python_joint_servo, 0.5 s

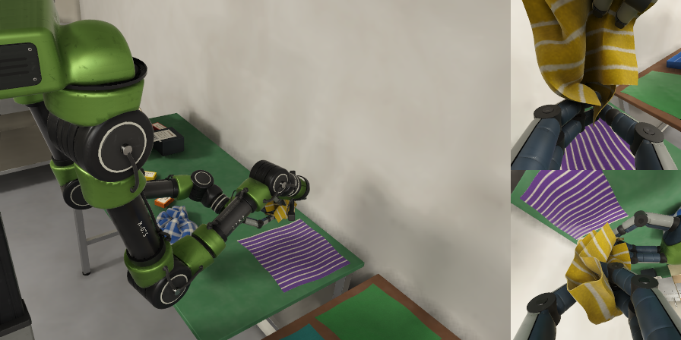R joints -11 10 105 -7 -57 -121, 650 -61 317, 40 53 -75, -84 54 -6, 0, tips 0 -7 145, 12 4 147, -12 4 148. L joints -9 6 77 70 -59 -6, 646 -5 224, 86 -48 -17, -50 -79 -36, 0, tips 0 6 145, 12 -3 146, -12 -2 147. Torso joints 842. Base. Camera -121 -848 1071, 54 66 -52, 80 -59 9
right.servo_j([-0.188, 0.167, 1.837, -0.120, -0.998, -2.114])
right.gripper.move(0.000)
right.move_thumb(0.000, -0.007, 0.145)
right.move_index(0.012, 0.004, 0.147)
right.move_middle(-0.012, 0.004, 0.148)
left.servo_j([-0.155, 0.102, 1.351, 1.218, -1.037, -0.103])
left.gripper.move(0.000)
left.move_thumb(0.000, 0.006, 0.145)
left.move_index(0.012, -0.003, 0.146)
left.move_middle(-0.012, -0.002, 0.147)
torso.move(0.842)
base.move(0.000, 0.000, 0.000)

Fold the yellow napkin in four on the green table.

right.servo_j([-0.198, 0.183, 1.789, -0.202, -0.980, -2.020])
right.move_thumb(0.000, 0.023, 0.126)
right.move_index(0.012, -0.019, 0.133)
right.move_middle(-0.012, -0.022, 0.133)
left.servo_j([-0.196, 0.081, 1.605, 0.715, -1.182, 0.226])
left.move_thumb(0.000, -0.023, 0.126)
left.move_index(0.012, 0.018, 0.133)
left.move_middle(-0.012, 0.022, 0.132)
